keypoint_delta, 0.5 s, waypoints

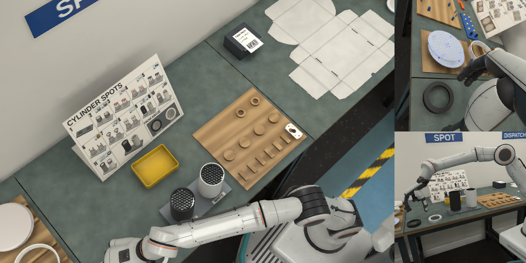R -164 1472 228, 2 100 0, -99 2 -14, 106, tips 21 3 177, 34 130 178, 9 130 178, -14 57 94, -30 55 85. Base. Camera 1566, 4 89 45, 100 -4 0

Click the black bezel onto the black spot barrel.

R479542473497502512492497491i500500500m500500500r500500500l500500500 B500500500
